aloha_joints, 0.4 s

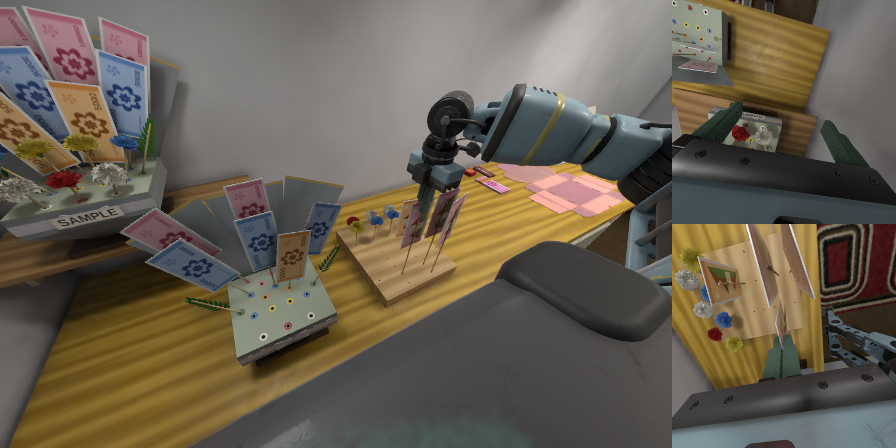R joints 127 72 -113 106 -80 93 121, 394 -421 321, -1 0 -100, -100 -3 1, 0. L joints 137 34 -107 53 -68 115 -162, 500 359 571, 0 1 -100, 1 100 1, 110. Torso joints 518. Base. Head -26 41. Camera 87 -37 650, 68 -33 -66, -43 -90 0
[2.398, 0.602, -1.867, 0.920, -1.185, 2.009, -2.833, 1.00, 2.214, 1.261, -1.978, 1.856, -1.399, 1.617, 2.109, 0.00, 0.518, 0.000, 0.000, 0.000, -0.449, 0.720]

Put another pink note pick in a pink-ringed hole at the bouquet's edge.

[2.398, 0.602, -1.867, 0.920, -1.185, 2.009, -2.833, 1.00, 2.239, 1.253, -1.951, 1.841, -1.377, 1.663, 2.106, 0.00, 0.518, 0.000, 0.000, 0.000, -0.448, 0.720]
